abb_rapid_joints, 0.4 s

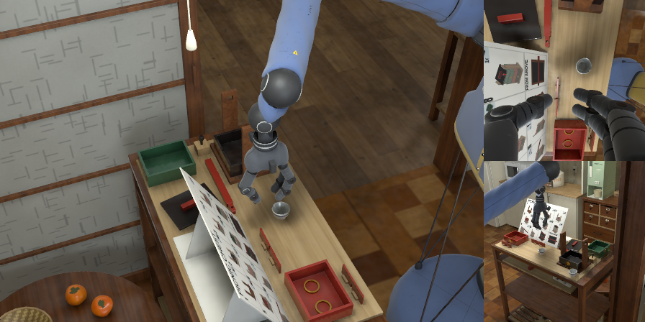R joints 115 10 -113 93 -70 26 -22, 758 81 192, -5 0 -100, -97 -25 5, 34, tips 0 -32 176, 15 25 178, -15 25 178. Torso joints 640. Base. Camera 951 1257 1478, -8 -71 -70, -99 12 -1
MoveAbsJ [114.7,9.5,-113.4,93.0,-70.4,25.8,-22.2], vmax, fine, tool0;
g_MoveTo 34.3;
Set_thumb [0.0,-32.0,176.3];
Set_index [15.2,24.8,178.0];
Set_middle [-15.2,24.8,178.0];
Set_torso [640.4];
Set_base [0.0,0.0,0.0];

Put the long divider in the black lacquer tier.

MoveAbsJ [112.2,3.7,-112.7,88.9,-69.2,25.6,-19.6], vmax, fine, tool0;
g_MoveTo 30.4;
Set_thumb [0.0,-27.3,176.7];
Set_index [15.2,26.0,178.4];
Set_middle [-15.2,25.9,178.3];
